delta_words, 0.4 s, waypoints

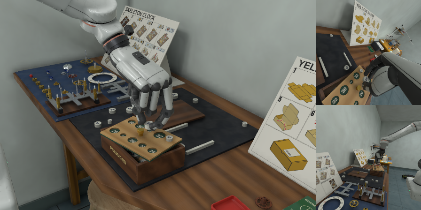R -20 419 744, -2 100 -7, 88 -1 -47, 19, tips 22 47 176, 34 88 178, 9 87 178, -14 59 85, -30 57 76. Base. Camera 555, 0 45 89, 100 -1 0

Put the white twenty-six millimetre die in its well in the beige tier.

R left 42 down 21 near 3 cw 2 tipleft 1 close 15t500504499i500499499m500498499r500500500l501499500 B500500500
